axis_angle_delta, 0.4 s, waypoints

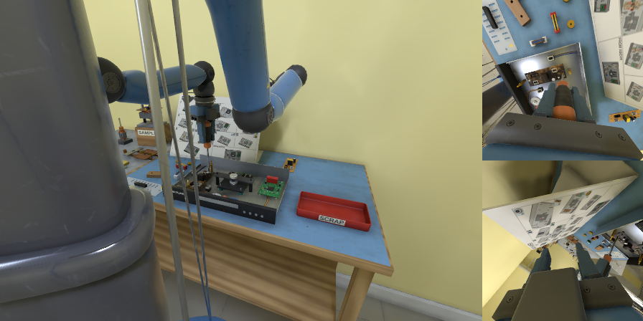R 515 -401 242, 59 54 -60, -74 8 -66, 50. L 438 -215 162, 0 0 -100, 49 -87 0, 30. Base. Camera -338 -132 436, 87 -24 -43, -26 -96 1

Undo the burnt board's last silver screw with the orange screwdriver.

right position: 0.1 -0.1 -0.1; rotation: 0.55 0.84 0.01 0.1
left position: 0.1 0.0 -0.3; rotation: 0.00 0.00 1.00 51.8; gripper: 0.0
